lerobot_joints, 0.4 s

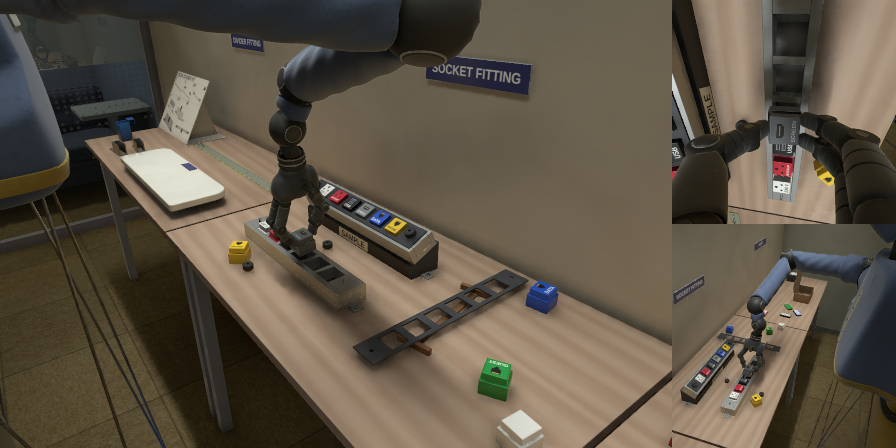R joints 80 36 -108 118 -64 -24 -11, 607 -89 883, 12 12 -99, -99 3 -12, 35, tips 0 -29 176, 15 29 178, -15 29 177. Torso joints 856. Base. Camera 92 -992 1396, 51 75 -43, 82 -58 -4
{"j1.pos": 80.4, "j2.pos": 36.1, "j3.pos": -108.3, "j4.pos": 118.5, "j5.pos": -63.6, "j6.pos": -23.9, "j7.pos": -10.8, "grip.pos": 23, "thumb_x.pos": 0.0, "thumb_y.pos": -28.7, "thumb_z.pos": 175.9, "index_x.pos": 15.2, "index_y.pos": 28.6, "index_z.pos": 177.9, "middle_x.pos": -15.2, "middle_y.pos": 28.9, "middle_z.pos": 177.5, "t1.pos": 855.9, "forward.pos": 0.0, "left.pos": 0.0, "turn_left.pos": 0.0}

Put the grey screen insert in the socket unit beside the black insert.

{"j1.pos": 79.6, "j2.pos": 35.9, "j3.pos": -108.6, "j4.pos": 117.6, "j5.pos": -63.5, "j6.pos": -23.6, "j7.pos": -11.2, "grip.pos": 13, "thumb_x.pos": 0.0, "thumb_y.pos": -16.1, "thumb_z.pos": 171.9, "index_x.pos": 15.2, "index_y.pos": 17.6, "index_z.pos": 174.9, "middle_x.pos": -15.2, "middle_y.pos": 20.2, "middle_z.pos": 175.1, "t1.pos": 856.0, "forward.pos": 0.0, "left.pos": 0.0, "turn_left.pos": 0.0}
